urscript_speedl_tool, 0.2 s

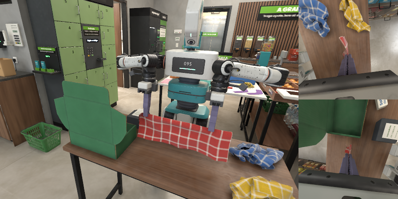R -7 361 727, -5 99 -9, 39 10 91, 3. L 277 363 603, -4 100 -9, -40 -9 -91, 2. Base. Camera 558, 1 36 93, 100 -2 0

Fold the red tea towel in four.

speedl(in_tool([0.000, -0.110, 0.039, 0.18, -0.01, 0.00]), a=5) # right
rq_move(245) # right
speedl(in_tool([-0.002, 0.111, 0.037, -0.19, 0.00, 0.00]), a=5) # left
rq_move(252) # left
set_base([0.000, 0.000, 0.00])
